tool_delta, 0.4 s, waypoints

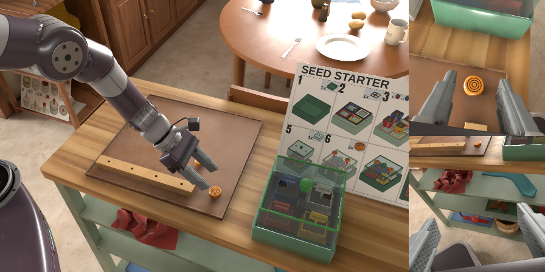R -22 585 66, -1 50 86, 100 4 -1, 94. L -21 685 547, 66 71 -25, -36 0 -93, 49. Base. Camera 1609, -3 71 71, 100 4 0

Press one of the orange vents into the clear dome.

R500500500500500500500 L497501517500499500500 B500500500
